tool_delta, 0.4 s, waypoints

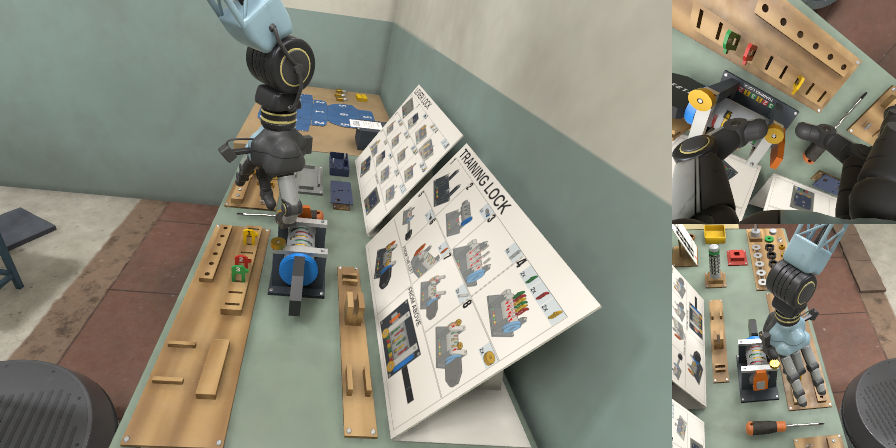R -70 395 624, 1 100 0, -49 0 87, 33, tips 0 -32 159, 30 125 156, 0 24 160, -30 125 157. Camera 487, 7 54 84, 99 -12 0

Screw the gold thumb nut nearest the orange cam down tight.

R508477501500500500492t500508498i500501500m500500500r500500500
